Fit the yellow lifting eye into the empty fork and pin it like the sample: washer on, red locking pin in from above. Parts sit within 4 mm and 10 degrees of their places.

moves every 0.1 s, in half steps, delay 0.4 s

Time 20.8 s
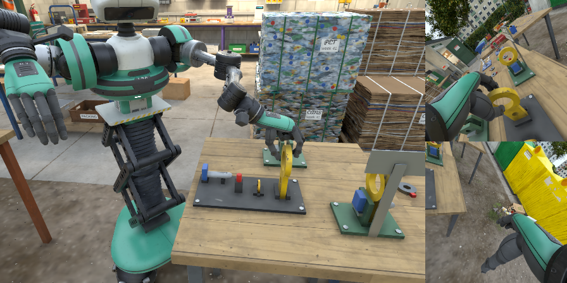C530 R417558371500600500563500422096t515488623i521606624m504606625r487607622l472604602e327528426 L552597402528596496404528507030t515477624i523431625m506433625r490460566l479461560e514556491

Lt499496500i500504500m500505500
Lt499496500i500504500m500505500
Lt500496500i500504500m500505500
Lt500495500i500504500m500505500
Lt500495500i500505500m500504500
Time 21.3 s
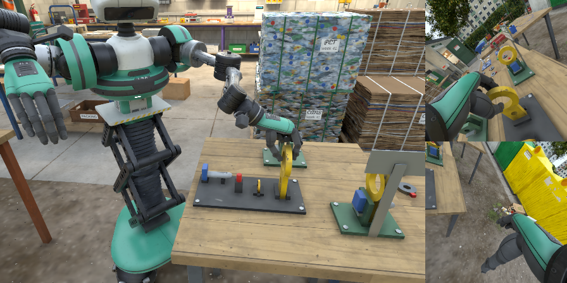C530 R417558371500600500563500422096t515488623i521606624m504606625r487607622l472604602e327528426 L552598402528596496404528507017t516471624i523437625m506441625r490460566l479461560e514557491

Lt500495500i500505500
Lt500495500i500500499
Lt500495500i500499500
Lt500499500i500501500m500501500
Lt501492497i499506499m500505498r500500499l500500499
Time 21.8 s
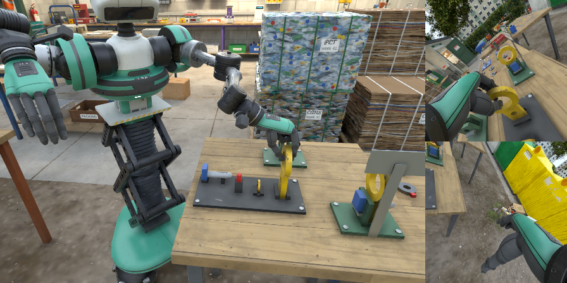C530 R417558371500600500563500422096t515488623i521606624m504606625r487607622l472604602e327528426 L552598401528596496404528507003t515464624i524443626m506448626r490460566l479461560e514557491

Lt502482492i498512496m499510495r500500497l500500498
L498496501t503472485i497515493m498514491l501500497
L500490500r500500497
L500474500i496514494m499513492r500500497l501499497
L499458503t502475487r500500497
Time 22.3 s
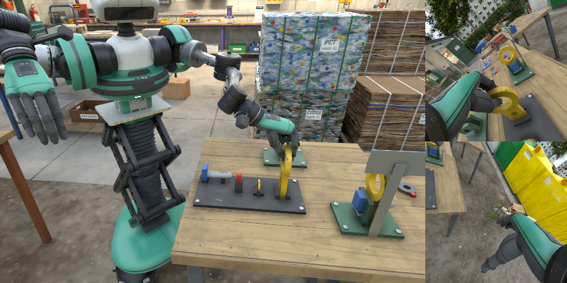C530 R417558371500600500563500422096t515488623i521606624m504606625r487607622l472604602e327528426 L552598401528596496404528507000t515459624i524446625m506450626r490460566l479461559e514557491

L501440511499502498500m498512493r500500497l500500498
L504430523500504500500i497515493r500499497l500500498
L509432538500508500500m499510494l500500498
L517444552500512500500r500499498l500499498e552480561
L525462566500514500500r500499498e558488580
